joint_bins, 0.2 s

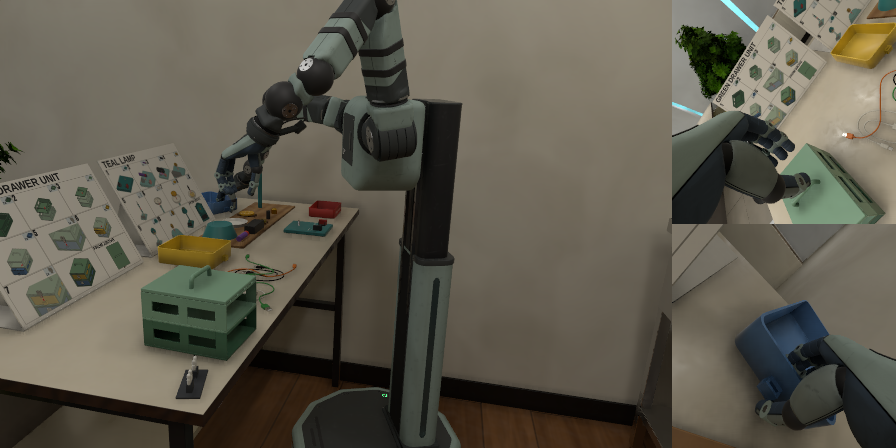R joints 106 39 -27 77 -17 19 1, 467 -610 816, 9 -7 -99, 79 -61 11, 33, tips 12 16 104, 18 62 105, 3 62 105, -10 62 102. L joints 170 9 -40 128 -36 -19 -51, 404 316 1092, -1 1 -100, -88 47 1, 26, tips 12 -20 104, 18 -59 105, 4 -59 105, -11 -59 102. Torso joints 759. Base. Camera 400 1373 1323, -17 -95 -27, -99 17 4

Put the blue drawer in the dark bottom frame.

128 128 128 128 128 128 128 75 128 131 128 128 126 128 128 126 128 128 126 128 128 128 128 128 128 128 128 83 128 128 128 128 128 128 128 128 128 128 128 128 128 128 128 128
